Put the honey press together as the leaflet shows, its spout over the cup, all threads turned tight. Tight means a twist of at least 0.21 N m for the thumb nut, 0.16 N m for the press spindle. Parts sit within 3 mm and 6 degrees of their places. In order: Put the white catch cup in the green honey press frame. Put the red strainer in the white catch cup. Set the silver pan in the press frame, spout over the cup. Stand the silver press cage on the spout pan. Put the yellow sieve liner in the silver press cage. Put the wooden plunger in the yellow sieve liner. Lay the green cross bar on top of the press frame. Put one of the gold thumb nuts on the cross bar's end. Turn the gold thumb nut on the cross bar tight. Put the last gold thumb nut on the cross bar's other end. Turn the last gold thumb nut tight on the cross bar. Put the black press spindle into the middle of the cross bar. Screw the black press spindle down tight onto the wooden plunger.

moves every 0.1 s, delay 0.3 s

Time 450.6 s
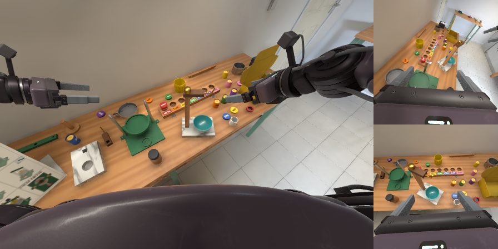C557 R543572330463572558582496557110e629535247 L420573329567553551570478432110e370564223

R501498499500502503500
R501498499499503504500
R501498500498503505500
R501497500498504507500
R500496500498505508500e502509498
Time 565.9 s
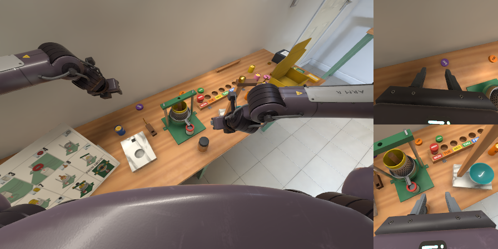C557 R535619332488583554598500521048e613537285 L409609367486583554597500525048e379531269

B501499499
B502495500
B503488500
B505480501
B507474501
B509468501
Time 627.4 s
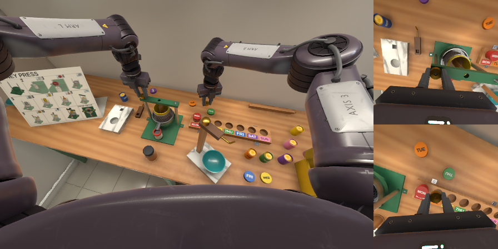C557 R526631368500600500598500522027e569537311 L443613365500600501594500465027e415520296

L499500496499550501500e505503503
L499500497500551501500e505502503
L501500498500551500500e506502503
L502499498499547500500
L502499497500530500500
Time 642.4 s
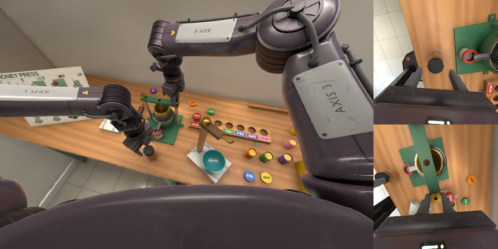C557 R485611355500600500556500583027e542524308 L453633305500600500547500588069e389536283

R501499497500552500500e497503500
R501499497500551500500e496503500
R501499497500552500500e496501499
R501499497500552500500e496500499
R500499497500551500500e496500499
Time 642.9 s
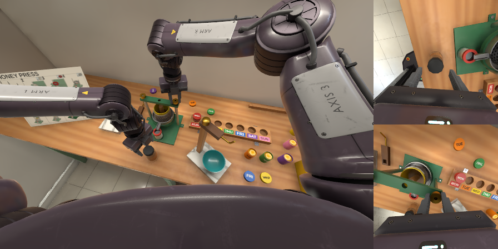C557 R485611355500600500600500498027e542524308 L453633305500600500547500588069e389536283

R500499497500551500500e497502500
R500499497500552500500e497503500
R500499497500552500500e497503500
R500499497500552500500e496503500
R500499497500551500500e496500499
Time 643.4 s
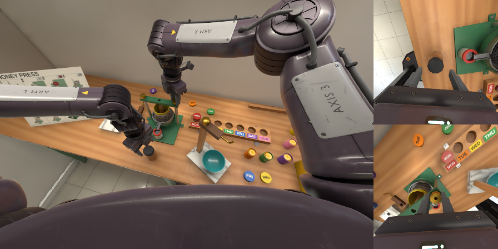C557 R485612355500600500553500415027e542524308 L453633305500600500547500588069e389536283

R500499498500551500500e496500499
R500499498500552500500e496503500
R500499498500552500500e497503500
R500499498500552500500e496501499
R500499498501552500500e497502500
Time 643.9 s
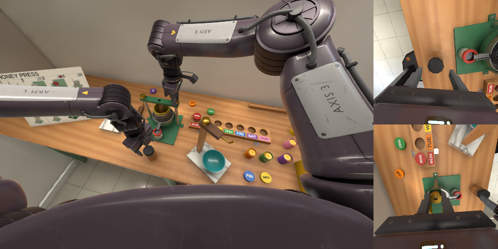C557 R485612355500600500457500410027e541524308 L453633305500600500547500588069e389536283

R500499499501551500500e499503500
R500499499500551501500
R500499499500549501500
R500499499500530500500
R501499499500510500500
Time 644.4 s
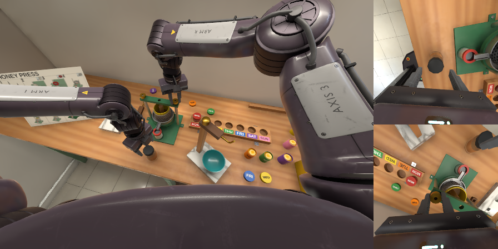C557 R485612355500600500401500486027e542525309 L453633305500600500547500588069e389536284

hold
hold
R501499499501500501510
hold
R501499499500499500500
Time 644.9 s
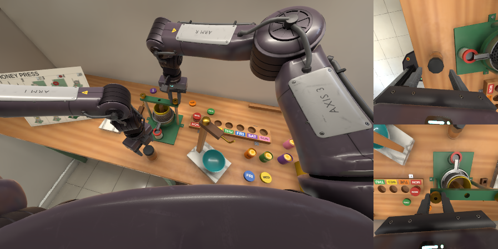C557 R485612355500600500401501514027e542528310 L453633305500600500547500588069e389536284

hold
hold
hold
R502499498500497500500
R501499498500479500500e495494497
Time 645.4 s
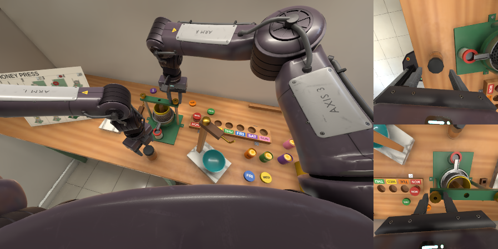C557 R485612355500600500401500513037e542528309 L453633305500600500547500588069e389536284

R501500498500459500500
R501500499500450500500
R501499499500449500500e494489494
R502499499500449500500
R502499498500449500500
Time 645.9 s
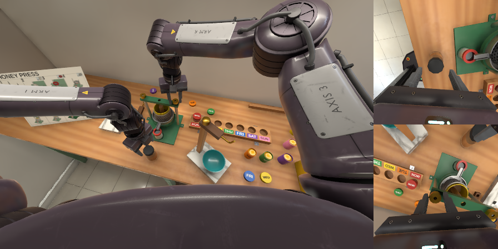C557 R485612355500600500407500462037e541524308 L453633305500600500547500588069e389536284

R502499498500449500500e494489494
R502499499500449500500
R501499499500449500500e496498498
R501500498500449500500e499503501
R501500499500449500500e499504501
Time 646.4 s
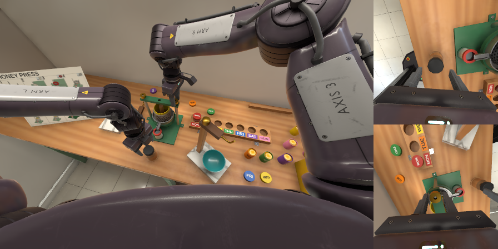C557 R485612355501600500480500402037e539517305 L453633305500600500547500588069e389536284

R501500499500449500500e498503500
R501499498500449500500e498502500
R501499498500448500500e498501500
R501499498500449500500e498502500
R502499499500449500500e498502500
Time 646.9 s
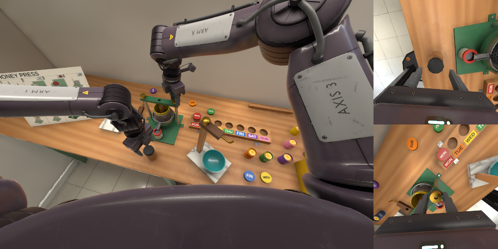C557 R485612355500600500570500429037e539517305 L453633305500600500547500588069e389536284

R502499499500449500500e498502500
R501499499500449500500e498502500
R501499499500449500500e497502500
R501499499500449500500e497502500
R501499498500449500500e498503501
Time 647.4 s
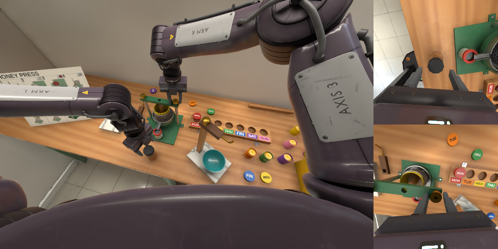C557 R485612355500600500598500519037e539517305 L453633305500600500547500588069e389536284

R502499498500449500500e498501500
R502500499500449500500e498502500
R501500499500448500500e497504501
R501499499500448500500e497503501
R501499499500449500500e498503501
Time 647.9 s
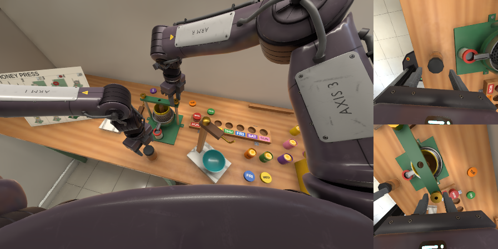C557 R485612355500600500539500592037e539516304 L453633305500600500547500588069e389536284

R501499498500449500500e498502500
R502499498500452500500
R502499499500471500500
R501499499500490500500e497504501
R501500498
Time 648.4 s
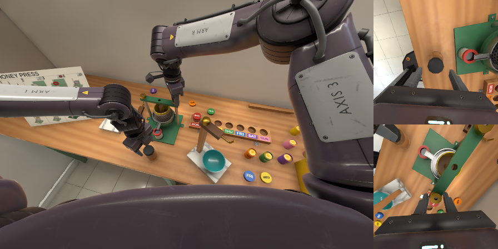C557 R485612355500600500446500584037e539515304 L453633305500600500547500588069e389536284

R502500498500500500463
R502499499500501500500
hold
hold
hold
